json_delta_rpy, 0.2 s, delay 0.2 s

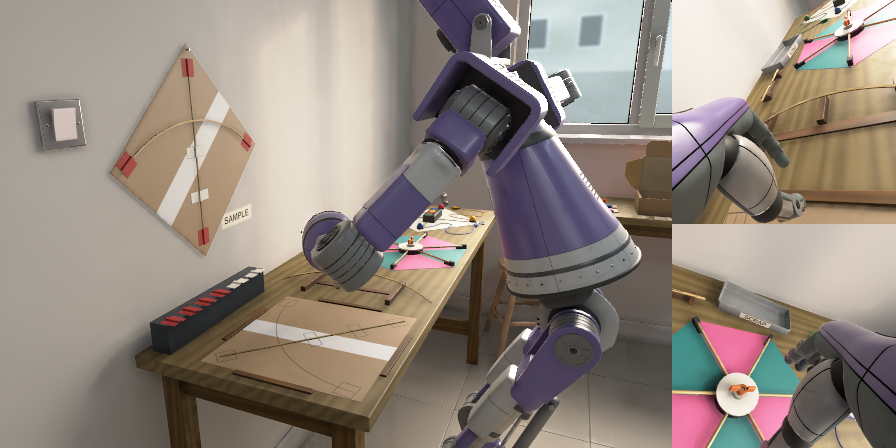R 335 -484 195, 0 0 -100, 89 -45 0, 96, tips 15 -12 123, 21 106 124, 4 106 125, -13 107 122. L 429 1 77, 4 -17 -99, -53 83 -16, 19, tips 15 -22 125, 15 -69 126, 6 -43 74, -10 -40 66. Base. Camera -157 1078 561, 46 -85 -27, -88 -47 -2

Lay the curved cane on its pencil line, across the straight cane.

{"left": {"position": {"x": 10.1, "y": -49.3, "z": 1.6}, "rotation": {"roll": -2.5, "pitch": -1.5, "yaw": -5.6}, "grip": 0.11, "thumb": {"thumb_x": 0.1, "thumb_y": 0.9, "thumb_z": 0.0}, "index": {"index_x": -0.3, "index_y": -1.9, "index_z": 0.4}, "middle": {"middle_x": -1.0, "middle_y": 0.0, "middle_z": -0.1}}}
